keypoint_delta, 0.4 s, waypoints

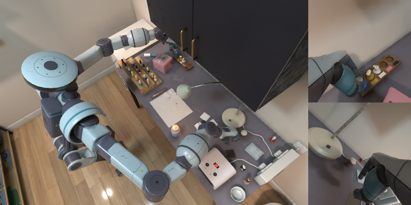R 307 1261 419, 27 92 -29, 95 -20 26, 19, tips 21 31 153, 23 85 155, 8 55 93. L -1 1273 1263, 7 98 -20, -95 0 -31, 0, tips 22 -42 153, 24 -69 155, 9 -55 79. Base. Camera 1339, -13 85 51, 99 16 0

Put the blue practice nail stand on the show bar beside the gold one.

R573494367465498491457514492t500500500i500500500m500500500 L500500500496500499504500501t501488497i502511496m500501501 B500500500
